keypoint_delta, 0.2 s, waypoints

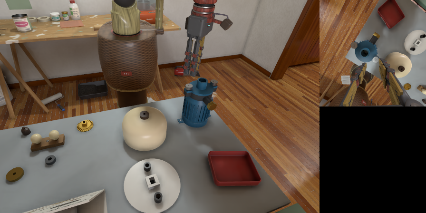R 134 318 606, 0 100 1, -57 1 -82, 42. Base. Camera 583, 2 64 76, 100 -3 0

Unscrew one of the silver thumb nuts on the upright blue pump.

R500500500497500494504500504 B500500500
